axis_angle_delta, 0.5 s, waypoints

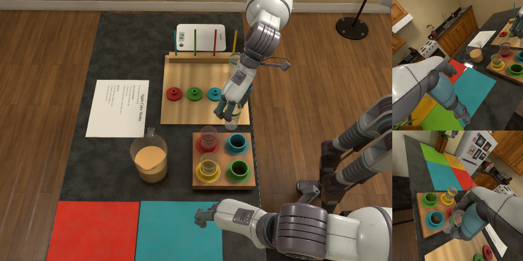R 613 202 176, 0 0 -100, 62 79 0, 47, tips 21 23 153, 30 90 155, 6 91 154. L 598 639 297, -1 0 -100, -95 32 0, 119, tips 21 14 152, 30 -130 154, 6 -130 154. Base. Camera 660 901 1125, 6 -54 -84, -99 -12 1

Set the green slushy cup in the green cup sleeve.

right position: -3.4 12.2 -0.1; rotation: 0.25 -0.96 0.12 0.6; gripper: 3.3; thumb: 0.1 1.0 -0.1; index: 0.0 -0.7 -0.1; middle: 0.0 -0.3 0.0
left position: 0.0 0.0 0.0; rotation: -0.77 -0.64 -0.05 0.1
base: 0.0 0.0 0.0
